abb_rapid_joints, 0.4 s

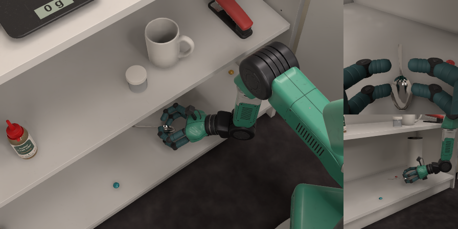R joints -45 77 101 -44 -68 92, 376 545 148, 2 94 -34, 100 -2 0, 19, tips 18 -18 129, 18 16 129, -18 21 130, -18 -20 130. Torso joints 191. Camera -289 336 1359, 50 13 -85, 17 -98 -5
MoveAbsJ [-44.9,76.6,100.8,-44.5,-68.1,91.9], vmax, fine, tool0;
g_MoveTo 18.7;
Set_thumb [18.4,-18.3,129.5];
Set_index [18.4,16.4,128.9];
Set_middle [-18.4,20.9,130.1];
Set_ring [-18.4,-19.9,130.0];
Set_torso [190.8];

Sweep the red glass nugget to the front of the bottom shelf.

MoveAbsJ [-39.4,77.4,95.2,-40.6,-64.3,94.8], vmax, fine, tool0;
Set_thumb [18.4,-18.9,129.4];
Set_index [18.4,16.2,128.8];
Set_middle [-18.4,17.6,128.4];
Set_ring [-18.4,-15.8,128.4];
